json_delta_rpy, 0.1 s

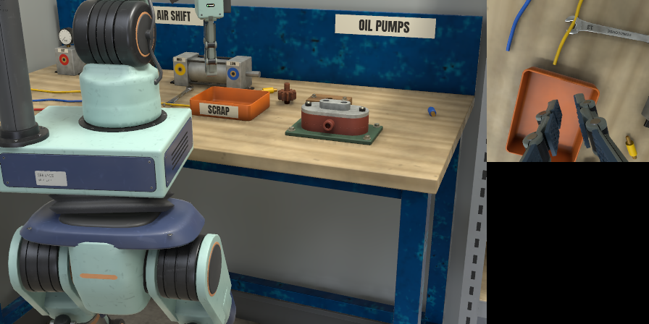R 556 -53 104, 0 1 -100, 96 28 0, 21. Camera -1048 -367 487, 92 14 -36, 14 -99 -2

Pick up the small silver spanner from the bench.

{"arm": {"position": {"x": 12.3, "y": 20.4, "z": -0.9}, "rotation": {"roll": 0.0, "pitch": 0.0, "yaw": 9.2}}}
